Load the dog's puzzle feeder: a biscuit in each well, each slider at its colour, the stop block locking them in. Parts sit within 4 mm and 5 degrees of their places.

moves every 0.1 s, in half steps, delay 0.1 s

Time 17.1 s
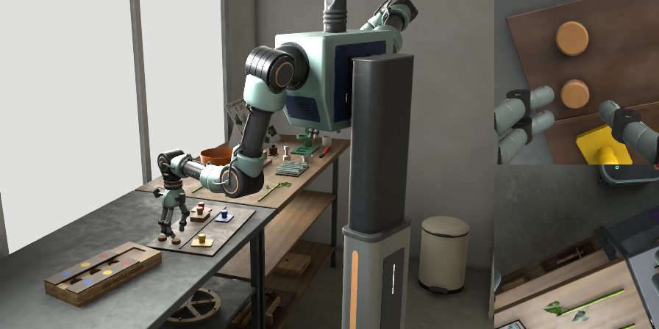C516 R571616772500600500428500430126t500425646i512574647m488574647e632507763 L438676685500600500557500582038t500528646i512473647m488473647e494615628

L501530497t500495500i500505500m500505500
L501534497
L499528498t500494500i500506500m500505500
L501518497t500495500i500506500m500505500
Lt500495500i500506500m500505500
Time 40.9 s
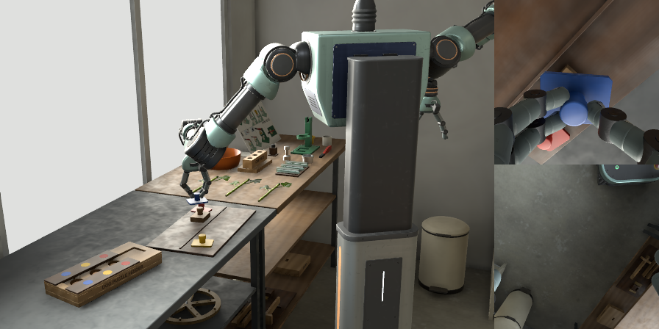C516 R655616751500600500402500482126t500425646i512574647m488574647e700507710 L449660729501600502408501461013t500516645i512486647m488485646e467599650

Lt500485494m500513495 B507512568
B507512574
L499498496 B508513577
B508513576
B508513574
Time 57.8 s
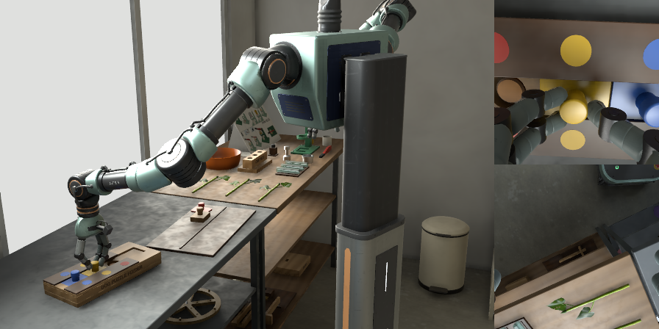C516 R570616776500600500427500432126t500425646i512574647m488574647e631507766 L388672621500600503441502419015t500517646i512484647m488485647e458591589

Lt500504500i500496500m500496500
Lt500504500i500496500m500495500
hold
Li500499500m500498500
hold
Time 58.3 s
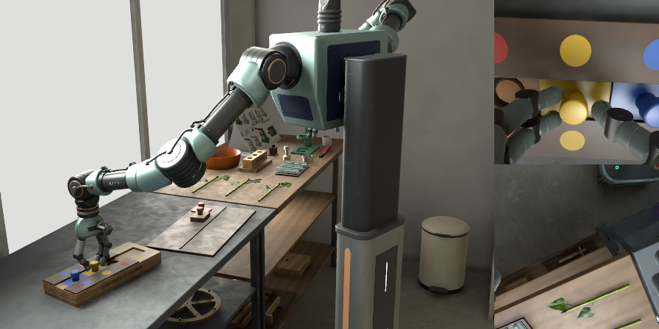C516 R570616776500600500427500432126t500425646i512574647m488574647e631507766 L388673621499600503441502419026t500522646i512479647m488479647e458591589

hold
hold
L505472504t500501500i500499500
L510450515500496500500
L522452545500480500500
L538472576500462500500
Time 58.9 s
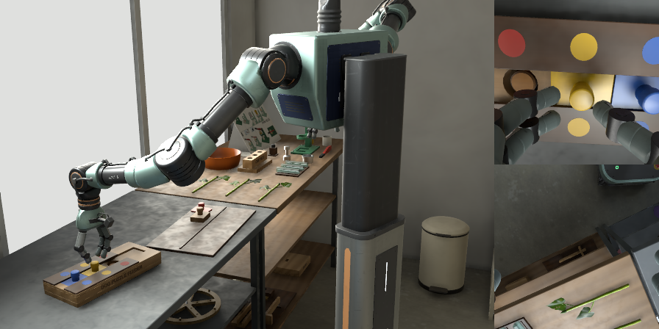C516 R570616776500600500427500432126t500425646i512574647m488574647e631507766 L390666625499600502446502416027t500523646i512478647m488479647e458590586

L544484596499452498500
L545492597501450497500
L546496599502448499500
L545498597500448500500
L545498597500450500500
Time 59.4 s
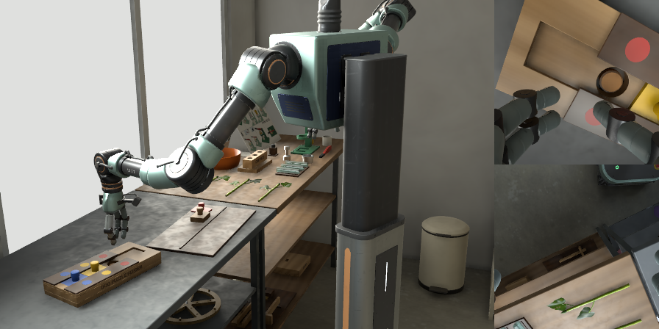C516 R570616776500600500427500432126t500425646i512574647m488574647e631507766 L401664651499600502490502401028t500523646i512478647m488479647e464601600

L546498596502450499500
L548498598501450497500
L546498599499450498500
L545498597500450500500
L545498597500448500500
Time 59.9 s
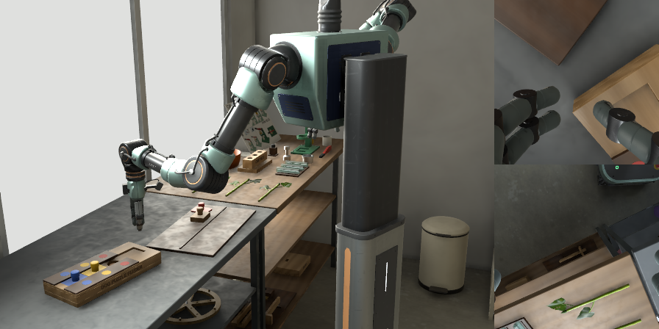C516 R570616776500600500427500432126t500425646i512574647m488574647e631507766 L413664678499600501535502406028t500523646i512478647m488479647e472609623

L543498594500450500500
L544498596502450499500
L546500599501448497500
L544498596499450498500
L544498596500450500500
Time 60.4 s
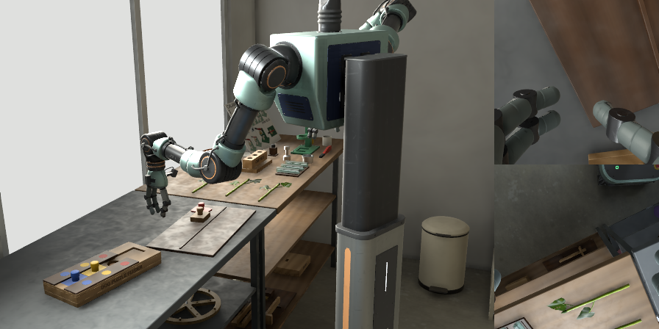C516 R570616776500600500427500432126t500425646i512574647m488574647e631507766 L425664704500600500574500432028t500523646i512478647m488479647e480608646

L542498592500452500500
L537498578502460499500
L528498561502472499500
L515498531500484500500
hold
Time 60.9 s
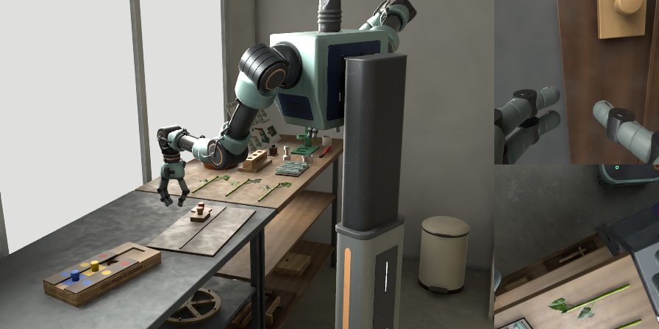C516 R570616777500600500427500432126t500425646i512574647m488574647e631507766 L433664723500600500591500458028t500523646i512478647m488479647e483603660

L501498497
hold
hold
hold
L499498496
hold
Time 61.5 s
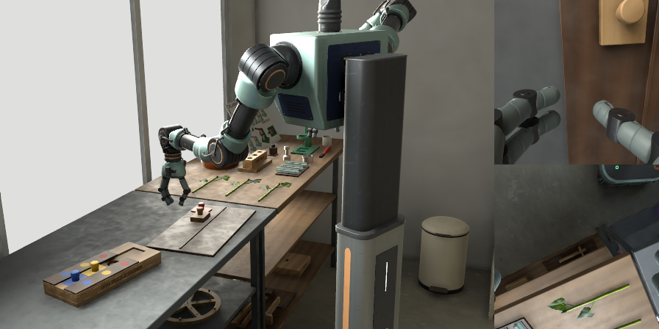C516 R570616777500600500427500432126t500425646i512574647m488574647e631507766 L433664723500600500591500459028t500523646i512478647m488479647e484602661

hold
hold
B501496500
B505486498
B510471495
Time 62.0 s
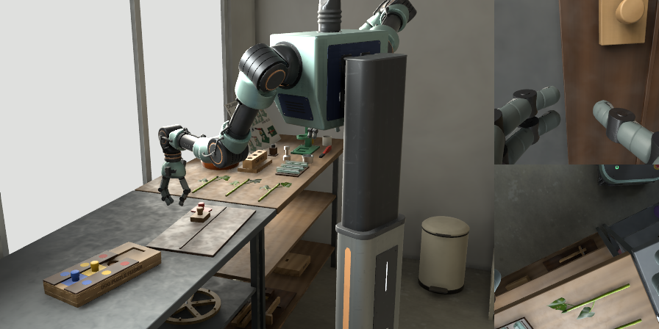C516 R571615777500600500427500432126t500425646i512574647m488574647e633507768 L434664724500600500591500459028t500523646i512478647m488479647e485602663

L503498505 B515457493
B517449492
B518447492
B516452493
B512462494
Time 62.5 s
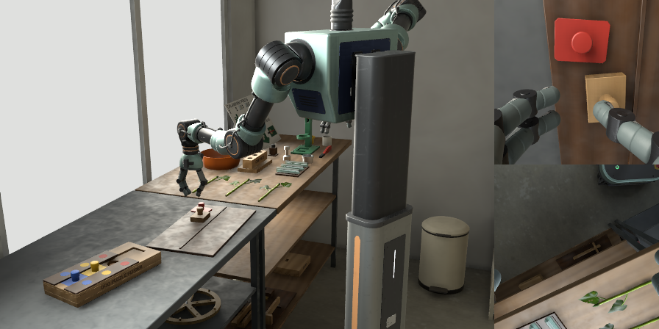C516 R589617803500600499425499434126t500425646i512574647m488574647e649507789 L450664753499600499590500456028t500523646i512478647m488479647e498602688

B507476496
hold
hold
hold
hold
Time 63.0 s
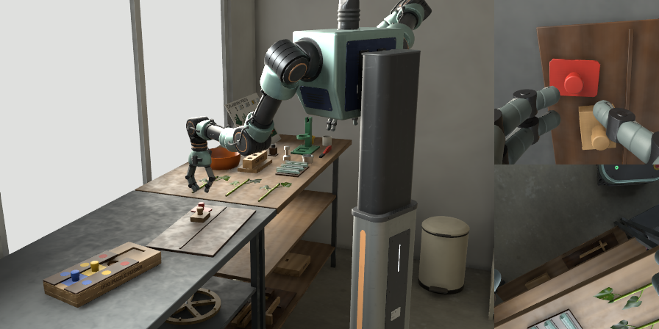C516 R592615805500600500424500435126t500425646i512574647m488574647e652506794 L452664757500600500590500456028t500523646i512478647m488479647e501602694

hold
L507498507
hold
hold
hold
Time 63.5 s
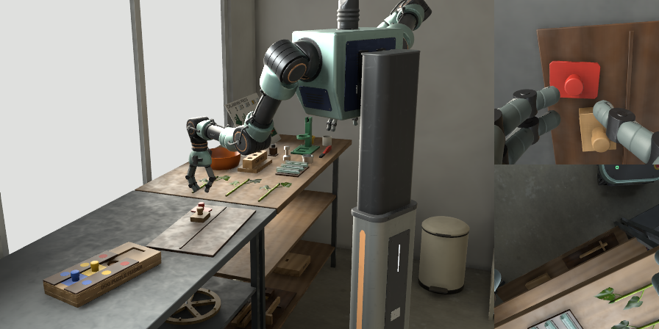C516 R593616807500600499424500435126t500425646i512574647m488574647e653507794 L453664759500600500590500455028t500523646i512478647m488479647e501602694

hold
L499514498
L500530500
L500536500
L499530498
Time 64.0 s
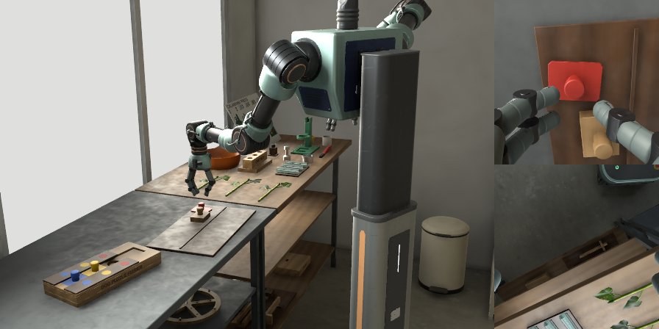C516 R592616807500600500424500435126t500425646i512574647m488574647e653507794 L453669758500600500590500455028t500523646i512478647m488479647e500601695

L499518496
L499506496
hold
hold
hold
hold
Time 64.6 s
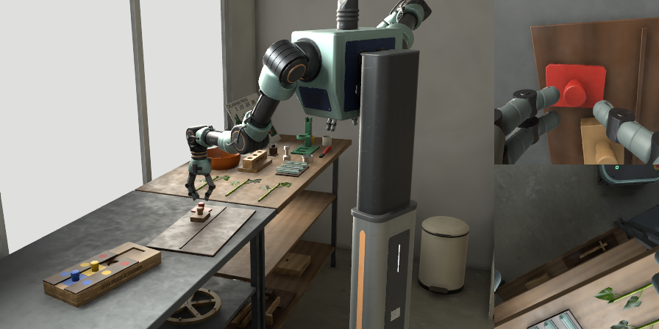C516 R592616806500600500424500435126t500425646i512574647m488574647e653507794 L453672758500600500590500456028t500523646i512478647m488479647e500601695

L502514499
L502528499t500495500i500505500m500505500
L502534499i500506500m500506500
L501528497t500494500i500506500m500506500
L501516497t500494500i500506500m500506500
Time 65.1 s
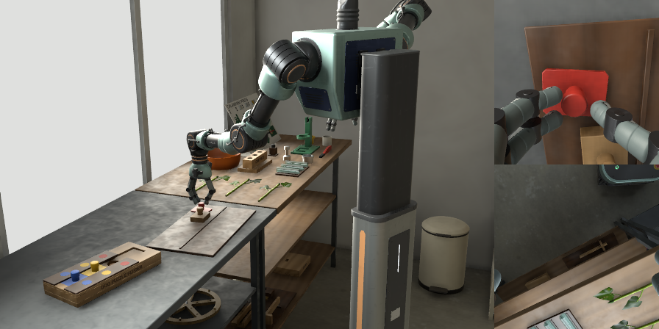C516 R592616806500600500424500435126t500425646i512574647m488574647e653507794 L453678759500600500590500456019t500519646i512482647m488483647e499600696

Lt500497500i500506500m500503500
Lt500496498i500504498m500504498
Lt500490495i500507496m500508496
Lt500484493i500511495m500512495
Lt500483493i500512495m500512495
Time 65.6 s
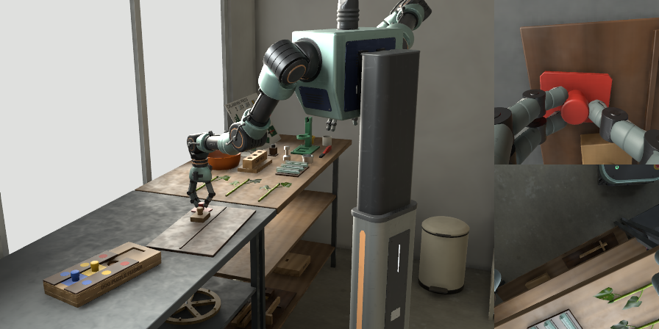C516 R592616806500600500424500435126t500425646i512574647m488574647e653507794 L453679759500600500590500456015t500517645i512485647m488485647e498599696

L501494497t500484493
L499472496502498499500
L497446492502496499500
L490428473499486498500
L481422453498474497500
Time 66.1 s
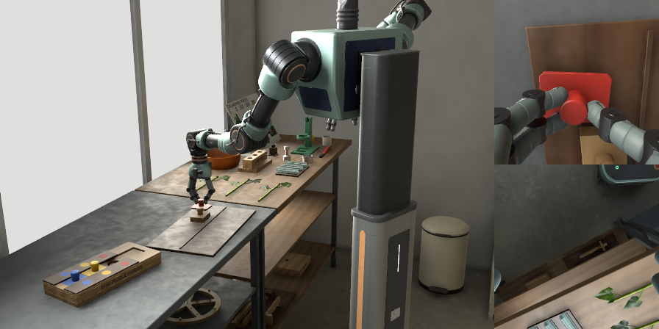C516 R592616807500600500424500435126t500425646i512574647m488574647e653507794 L453672758500600501591500458013t500516645i512485646m488486646e500602693

L473436429499466496500
L465458413499466496500
L462480405498466497500
L461492404498466497500
L461498404497468495500
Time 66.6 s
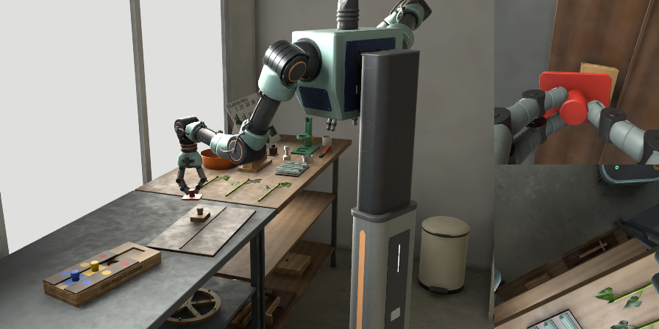C516 R592616806500600500424500435126t500425646i512574647m488574647e653507794 L444660738503600500599497487013t500516645i512485646m488486646e495608676

L460498402497468495500
L461498404498468497500
L460500399498466497500
L461500404498466497500
L461500404498466497500
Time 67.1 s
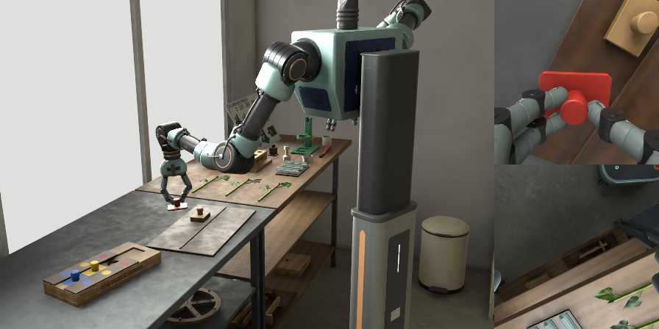C516 R592616806500600500424500435126t500425646i512574647m488574647e653507794 L434660712507600499598493517013t500516645i512485646m488486646e485607654

L460498402496468498500
L461498401495468496500
L461498404495466496500
L461498401496466498500
L462498405496468498500
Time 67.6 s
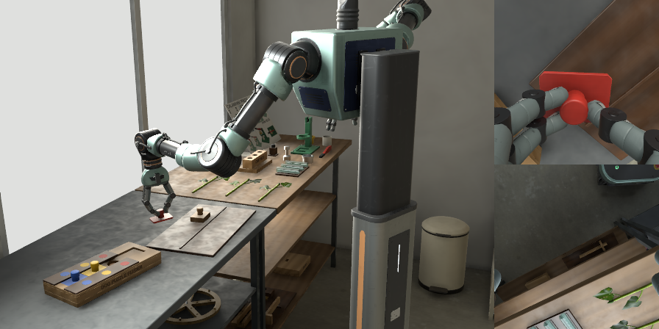C516 R592616806500600500424500435126t500425646i512574647m488574647e653507794 L423660686510599498588492547013t500516645i512485646m488486646e477599633

L461498401496466498500
L462500403496468498500
L464504404495468496500
L463512407495468496500
L466520415496470498500
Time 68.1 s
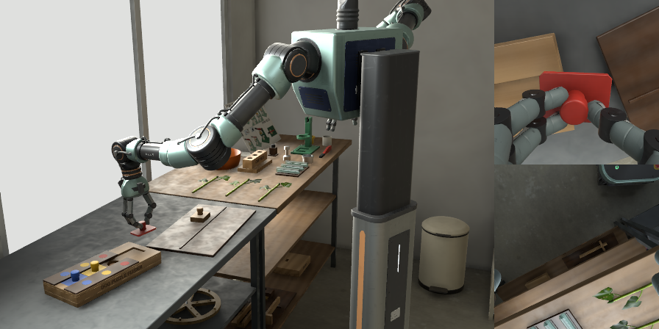C516 R592616806500600500424500435126t500425646i512574647m488574647e653507794 L413661661514599498569492572013t500516645i512485646m488486646e471588621

L475530440497478499500
L488536467497486499500
L498526487
L501508497
hold
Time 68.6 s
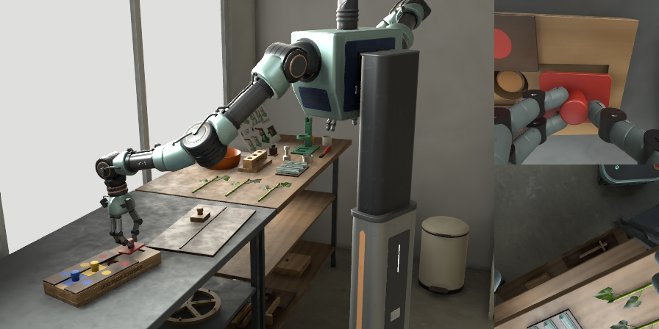C516 R592616806500600500424500435126t500425646i512574647m488574647e653507794 L408668650516599498558492581013t500516645i512485646m488486646e470588623

hold
hold
hold
hold
L503496501
hold
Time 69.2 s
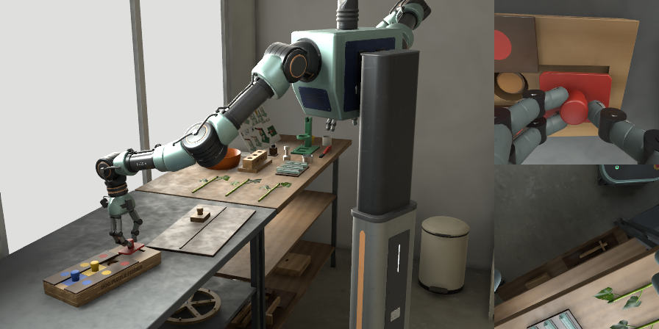C516 R592616806500600500424500435126t500425646i512574647m488574647e653507794 L408668650515599498558493581013t500516645i512485646m488486646e470588623

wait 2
L503500501
L503504501
L503508501
L502510499
L500508500
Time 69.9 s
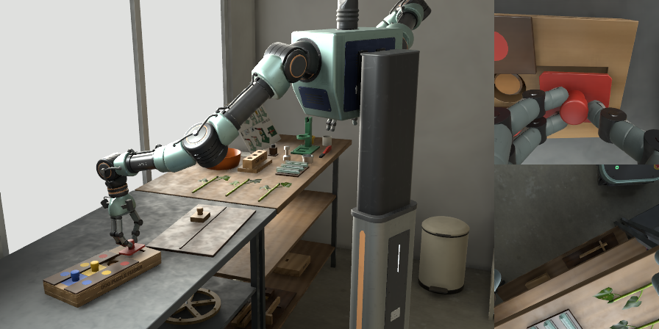C516 R592616806500600500424500435126t500425646i512574647m488574647e653507794 L408670650515599498558493581013t500516645i512485646m488486646e471589624

L496504501
L496502501501500504500
L501502497501500509500
L504502495499500513500
L507502496500500514500
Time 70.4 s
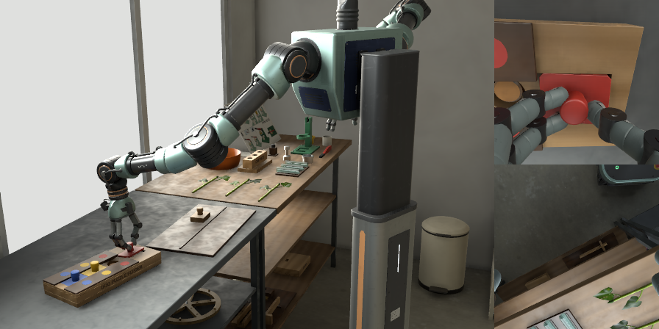C516 R592616806500600500424500435126t500425646i512574647m488574647e653507794 L407671650512599498558494581013t500516645i512485646m488486646e471590623

L509504499501500516500
L509506499500500514500
L506504498499500510500
L504504499
hold
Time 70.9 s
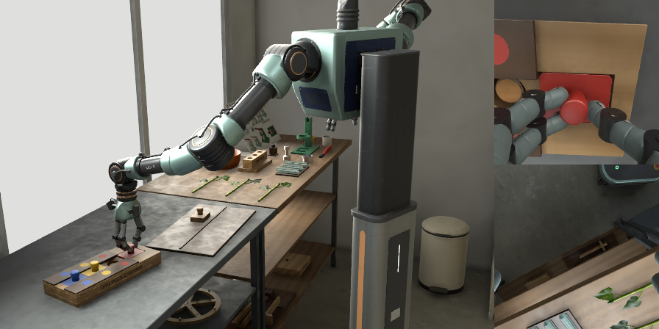C516 R592616806500600500424500435126t500425646i512574647m488574647e652507794 L408673650500600497559502581013t500516645i512485646m488486646e475589616

hold
L501500497
L498498494
L493498486
L487498477
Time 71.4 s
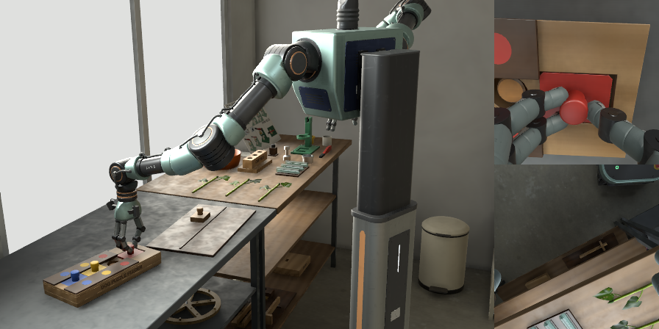C516 R592616806500600500424500435126t500425646i512574647m488574647e652507794 L407673648500600498559502581013t500515645i512485646m488486646e475589615

L480498465
L473498458
L471498457
L474498460
L481498467
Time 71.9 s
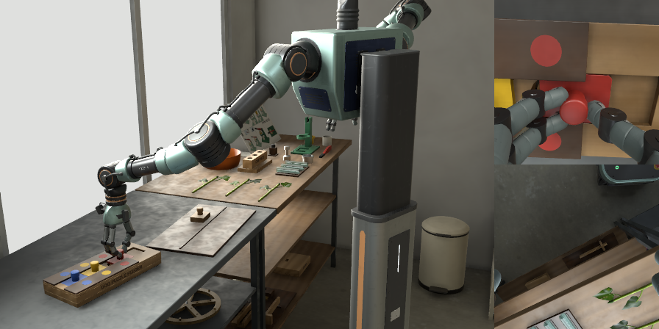C516 R592616806500600500424500435126t500425646i512574647m488574647e653507794 L401673640500600498559502581013t500515645i512485646m488486646e472587616

L485498477t500489496i500510497m500509497
L493498486t500496499i500503499m500503499
L499498496t500501500i500499500m500499500
Lt500502500i500498500m500498500
Lt500503500i500497500m500497500
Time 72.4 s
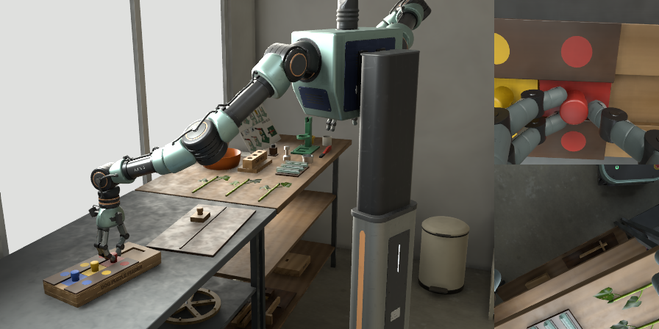C516 R592616806500600500424500435126t500425646i512574647m488574647e653507794 L398673635500600498559502581017t500517645i512483647m488484647e471586618

Lt500503500i500497500m500497500
Li500497500m500497500
Lm500497500
Lt500501500
Lt500501500
Lt500501500m500499500
Lt500501500
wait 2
L504474502t500502500i500499500m500499500
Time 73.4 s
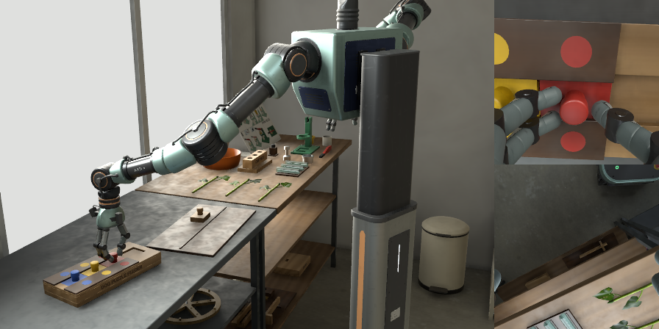C516 R592616806500600500424500435126t500425646i512574647m488574647e653507794 L399673635500600498559502581025t500522645i512479647m488479647e471586618

L508452512
L524452540500498500500t500501500i500499500
L542470571502494499500
L551482589502492499500
L553490592500492500500
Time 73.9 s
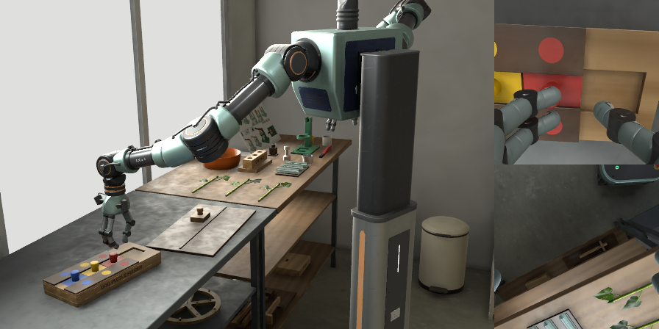C516 R592616806500600500424500435126t500425646i512574647m488574647e652507794 L404664646500600498556502583028t500523645i512478647m488478647e472584613

L553496592500492500500
L550498591503492501500
L550498591503490501500
L550498591502490499500
L550498591502492499500
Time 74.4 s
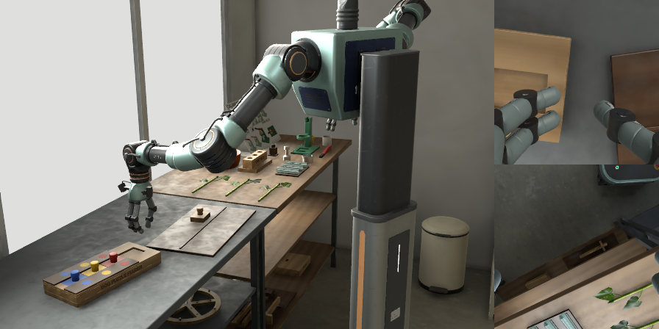C516 R592616806500600500424500435126t500425646i512574647m488574647e652507794 L416664669499600499550502586028t500523645i512478647m488478647e477593619

L551498593500492500500
L550498591500492500500
L550498591500492500500
L549500590500492500500
L550498591503492501500
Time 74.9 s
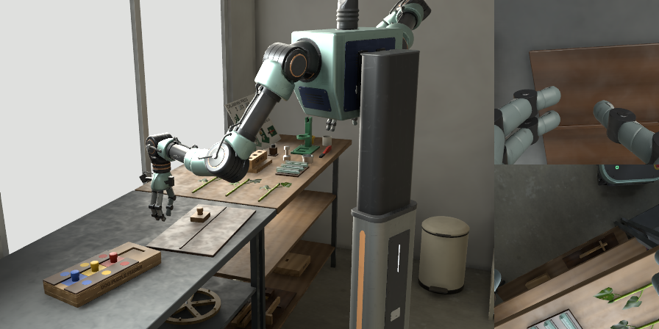C516 R592616806500600500424500435126t500425646i512574647m488574647e652507794 L429664694500600499543501590028t500523645i512478647m488478647e485606637

L550498591503492501500
L550498591500492500500
L551500593500492500500
L552502590500492500500
L550506587502492499500
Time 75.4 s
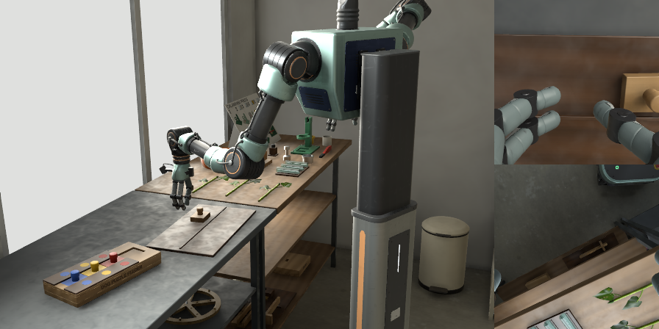C516 R592616806500600500424500435126t500425646i512574647m488574647e653507794 L444664721500600499536501593028t500523645i512478647m488478647e499613665

L545510583503492501500
L534518563501494502500
L525522541500496500500
L512516518
hold
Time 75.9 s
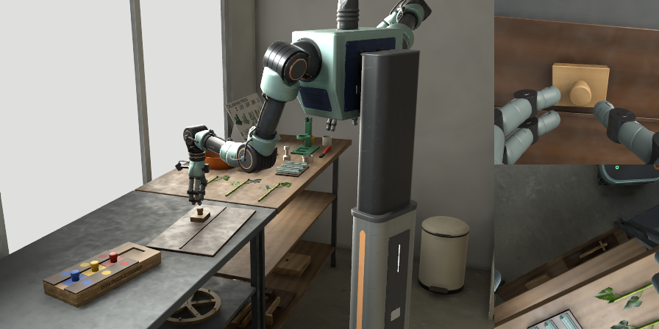C516 R592616807500600500424500435126t500425646i512574647m488574647e653507794 L454668739500600499531501595028t500523645i512478647m488478647e505611678

hold
hold
hold
hold
hold
L498500497
